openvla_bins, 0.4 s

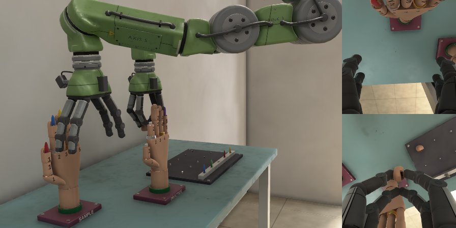R -69 27 1089, 4 98 17, 81 -13 57, 13, tips 19 -15 146, 18 15 146, -18 6 146, -18 -5 146. L -169 53 801, 4 99 16, 54 -16 83, 126, tips 18 74 147, 18 -74 147, -18 -74 147, -18 74 147. Base. Camera 1185, -3 -99 -16

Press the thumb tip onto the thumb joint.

101 110 74 131 235 146 0 128 128 128 128 128 128 128 128 128 128 128 128 128 128 128 128 128 128 255 128 128 128 128 128 128 128 128 128 128 128 128 128 128 128
